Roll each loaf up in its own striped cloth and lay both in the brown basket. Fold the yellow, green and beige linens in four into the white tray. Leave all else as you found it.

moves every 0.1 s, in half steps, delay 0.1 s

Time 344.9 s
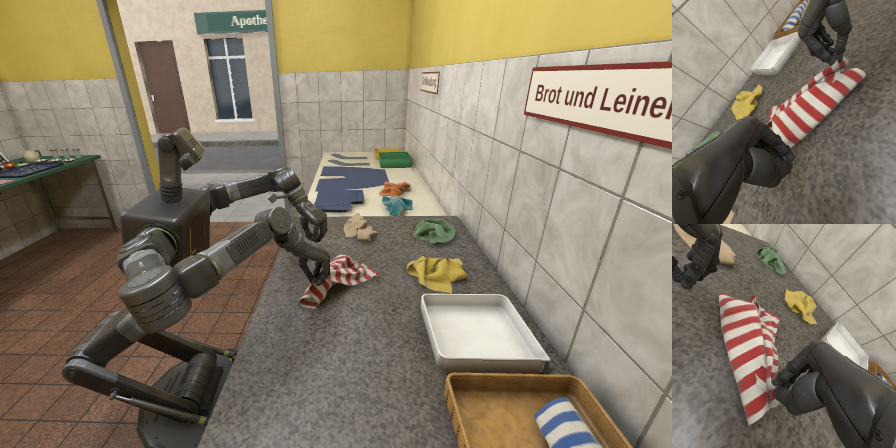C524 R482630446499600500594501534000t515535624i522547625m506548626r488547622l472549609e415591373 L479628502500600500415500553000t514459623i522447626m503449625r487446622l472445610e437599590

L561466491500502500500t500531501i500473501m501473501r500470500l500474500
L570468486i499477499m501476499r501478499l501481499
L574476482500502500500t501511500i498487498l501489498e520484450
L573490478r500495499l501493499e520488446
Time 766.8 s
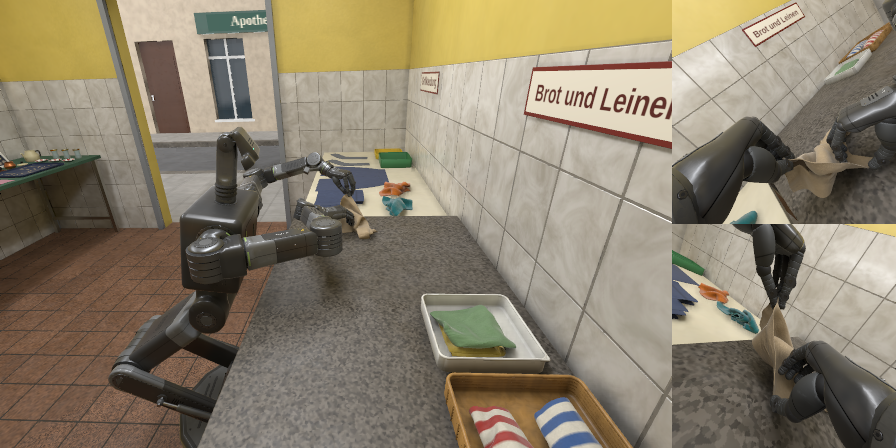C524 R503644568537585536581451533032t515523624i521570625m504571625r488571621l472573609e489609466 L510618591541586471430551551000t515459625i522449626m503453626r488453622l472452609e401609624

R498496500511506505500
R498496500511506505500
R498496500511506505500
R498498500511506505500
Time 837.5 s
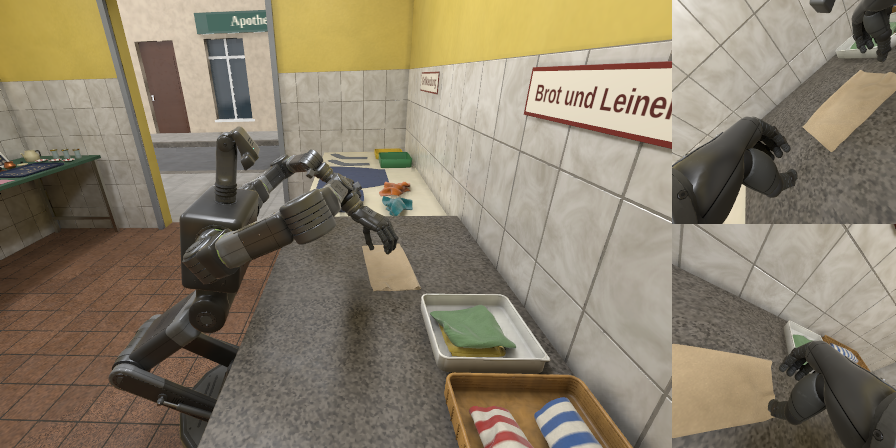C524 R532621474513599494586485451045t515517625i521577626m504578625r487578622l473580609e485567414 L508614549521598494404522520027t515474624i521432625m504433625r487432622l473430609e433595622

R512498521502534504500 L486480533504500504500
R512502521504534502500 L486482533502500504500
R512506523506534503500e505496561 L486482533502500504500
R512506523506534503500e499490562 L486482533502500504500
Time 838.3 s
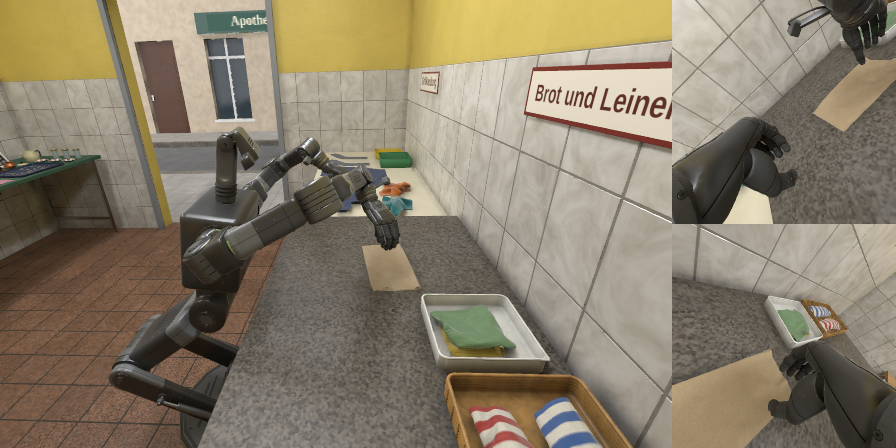C524 R537623485505600494552493415045t515517625i521577626m504578625r487578622l473580609e488571439 L502608565515599497403516520027t515474624i521432625m504433625r487432622l473430609e423597624

R510518521506534503500e510538553 L486484535502500504500
R508518521506534503500 L484486534501500506500
R508520521506534503500 L484486534
R508526519504534502500e496530558 L484486534502500504500
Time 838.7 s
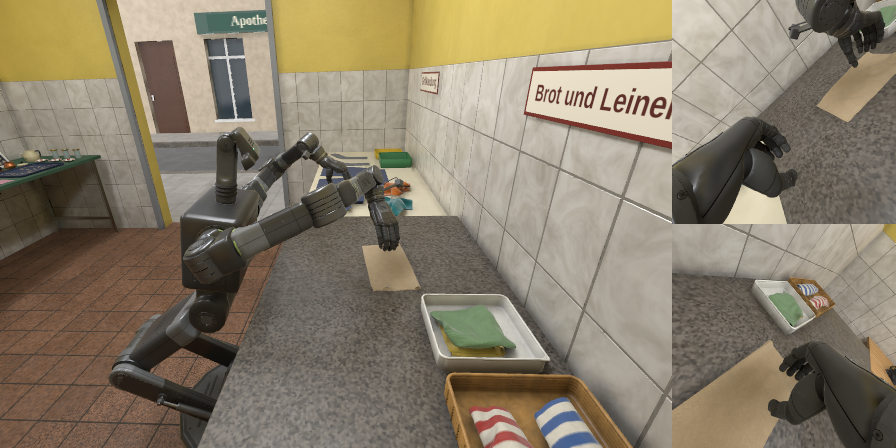C524 R539627490501600498528498404045t515517625i521577626m504578625r487578622l473580609e490578450 L499605573512599497403512520027t515474624i521432625m504433625r487432622l473430609e419599625

R506538515504530500500e497532550 L486488533e482506500
R505548511504526500500 L489490527502500504500e482500502
R501546506504518500500 L490492519
R500542502502512500500 L491496513
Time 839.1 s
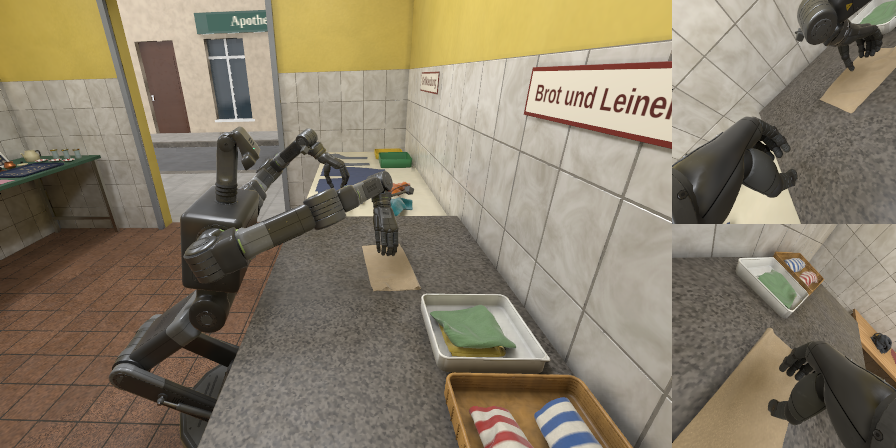C524 R541636494499600500507500400045t515517625i521577626m504578625r487578622l473580609e490585458 L497603579509600498403510521027t515474624i521432625m504433625r487432622l473430609e416600625

R500522500 L495496508
hold
hold
hold
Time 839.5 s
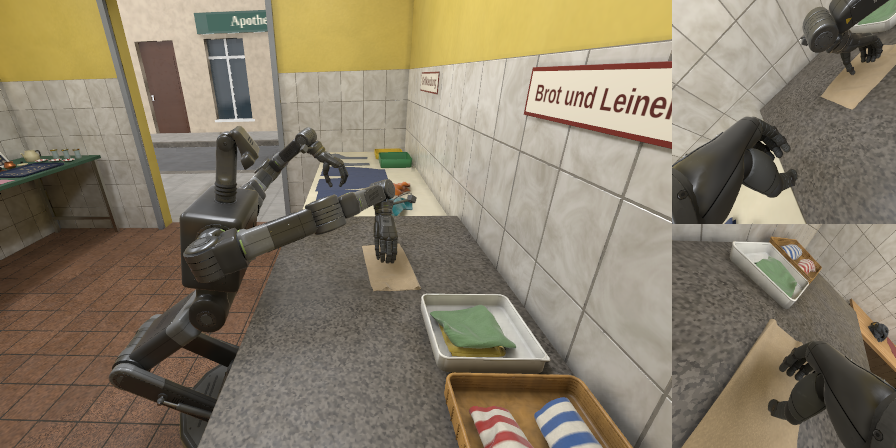C524 R541640494499600501504501400045t515517625i521577626m504578625r487578622l473580609e490588459 L496603581509600498403509521027t515474624i521432625m504433625r487432622l473430609e416600626

hold
hold
L498496496
hold
L498496496
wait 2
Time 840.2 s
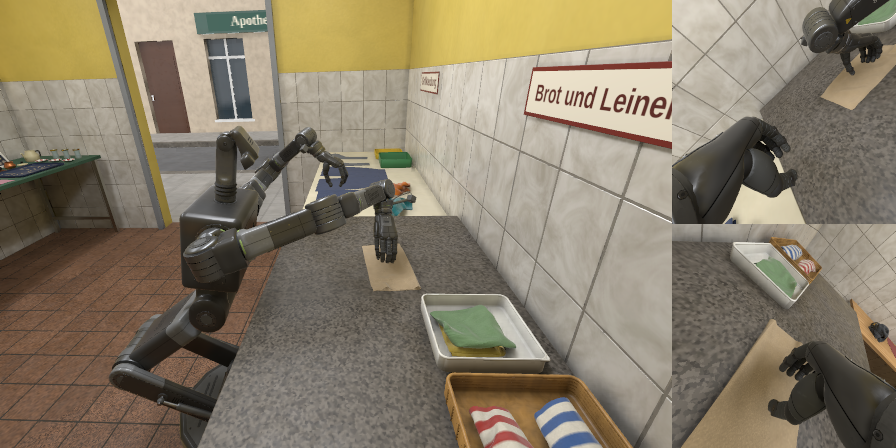C524 R541640494499600501504501400045t515517625i521577626m504578625r487578622l473580609e490587459 L496603581509600498403509521027t515474624i521432625m504433625r487432622l473430609e416600626

R496510498e504516498 L498498498
R494522497500502498500e507522495
R492528497e507522495
R492522497498500498500e504518498
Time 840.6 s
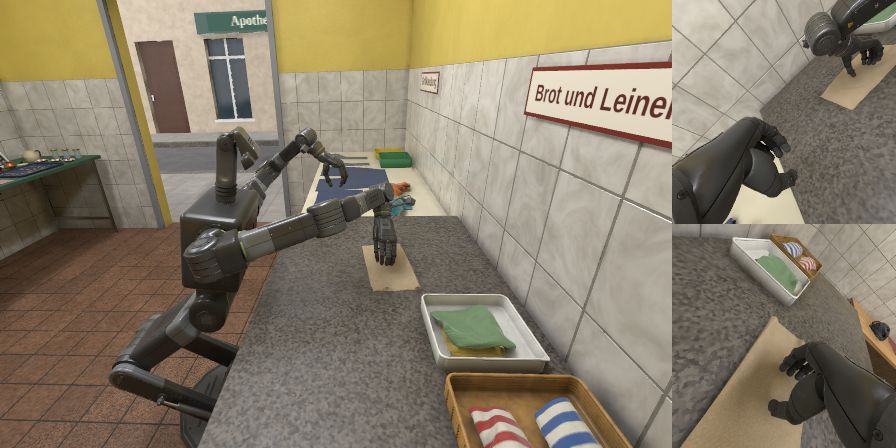C524 R541644494500600501503501400045t515517625i521577626m504578625r487578622l473580609e491591458 L496603581509600498403509521027t515474624i521432625m504433625r487432622l473430609e416600626

R492512497
R496502498500500500500
hold
hold
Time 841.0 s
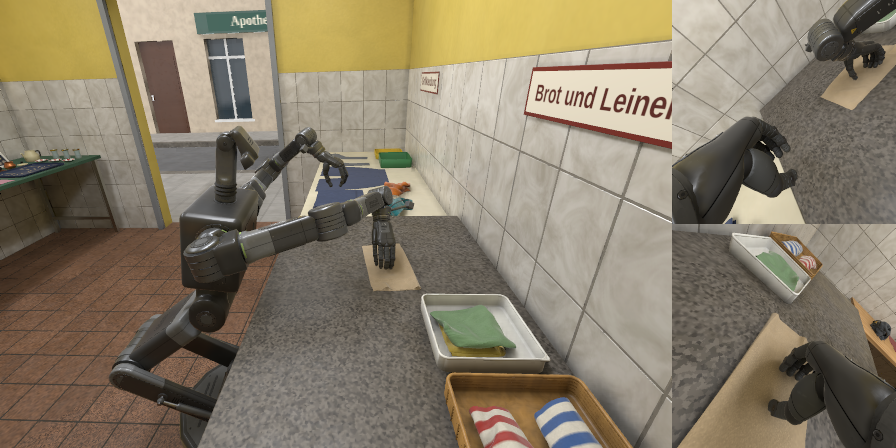C524 R540646494500600500503500400045t515517625i521577626m504578625r487578622l473580609e491592457 L496603581509600498403509521027t515474624i521432625m504433625r487432622l473430609e416600626

hold
R498502498
R498506498
R498508498
R496506500
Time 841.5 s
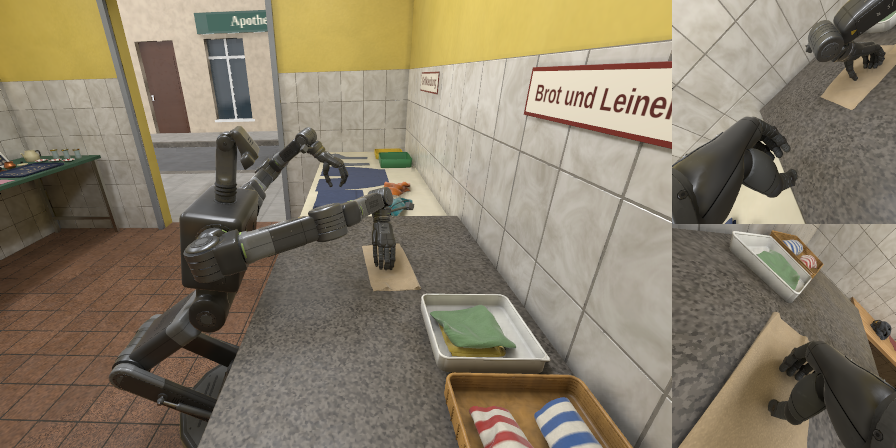C524 R540647494500600500503500400045t515517625i521577626m504577625r487578622l473580609e492593457 L496603581509600498403509521027t515474624i521432625m504433625r487432622l473430609e416600626

R496508500t500499500
Ri500501500
R498506498
hold
Rt500499500
hold
Rm500500501
hold
Rt500503500i500498500m500498501r500497500l500497500
R498506498t500505500i500495500m500495500r500494500l500495500
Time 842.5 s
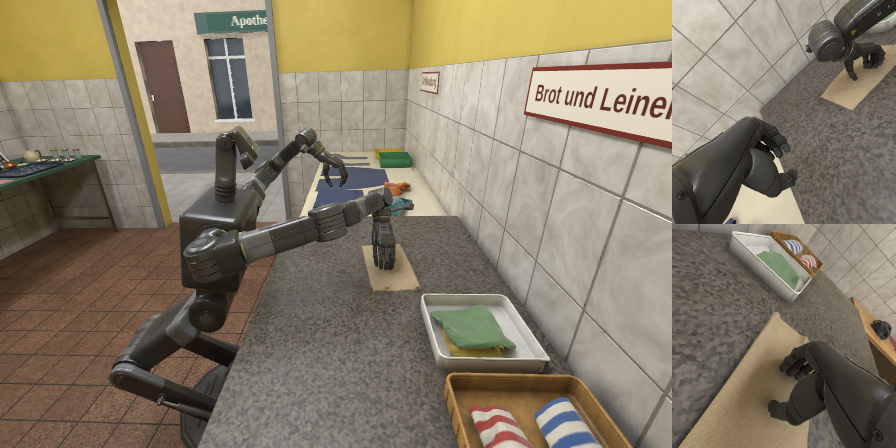C524 R540647494501600500503500400045t515516625i521576625m504577625r487577622l473579609e492593457 L496603581509600498403509521027t515474624i521432625m504433625r487432622l473430609e416600626

R497506494i500495500l500495500
R497506492t500505500i500495500m500495500r500494500l500495500
R497506492t500505500i500495500m500495500r500494500l500495500
R499506492t500505500i500495500m500495500r500494500l500495500
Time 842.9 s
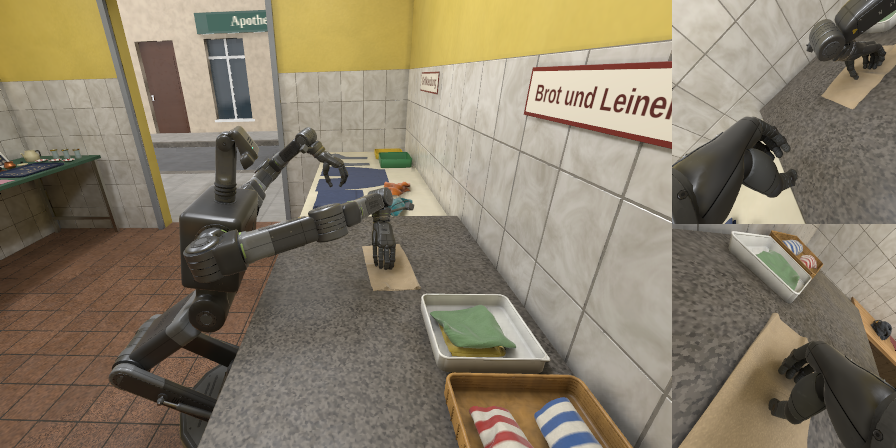C524 R540647493501600500503500400036t515519625i521570625m504571625r487569622l473572609e492592456 L496603581509600498403509521027t515474624i521432625m504433625r487432622l473430609e416600626

R499506492t500506500i500495500m500495500r500494500l500495500
R497506492t500506500i500495500m500496500r500494500l500495500
R497506490t501507499i500495500m500496500r500494500l500495500
R497506490t501507499i500495500m500496500r500494499l500495500
